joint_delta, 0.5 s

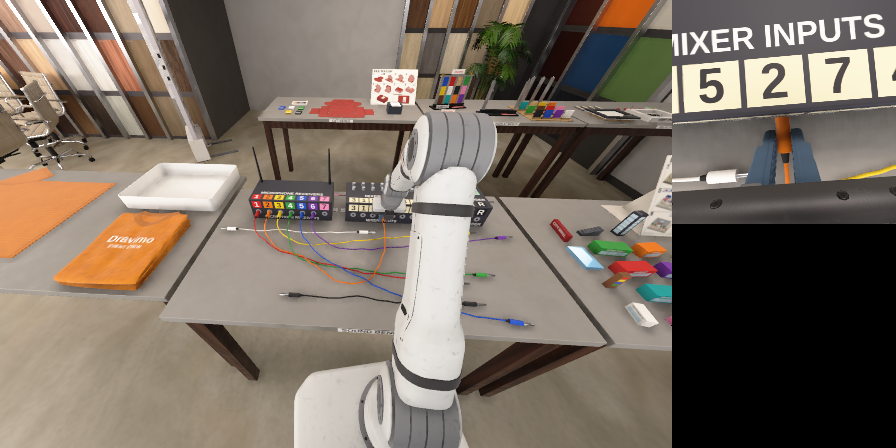R joints 13 30 106 4 22 -6, 650 -136 899, 36 -6 -93, -18 -98 0, 14. Torso joints 452. Base. Camera 16 137 1489, 72 -9 -68, -13 -99 0

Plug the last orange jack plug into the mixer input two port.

R501496501500503500486 T501 B500500500
